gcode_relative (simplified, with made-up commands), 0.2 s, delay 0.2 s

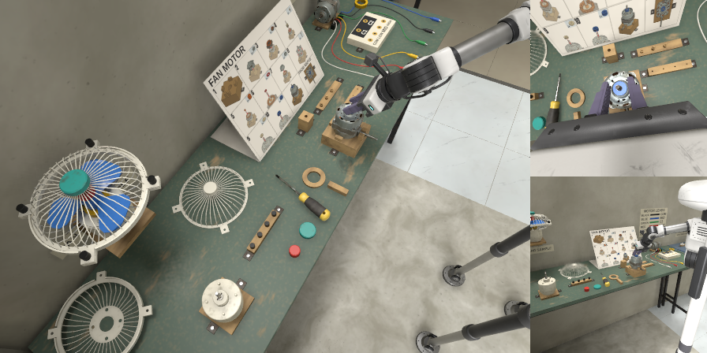R 749 -61 155, 62 0 -79, 0 -100 0, 31. Base. Camera 563 596 913, 31 -39 -87, -84 -53 -6

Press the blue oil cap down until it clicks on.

G91 G1 X0.9 Y-0.5 Z0.3
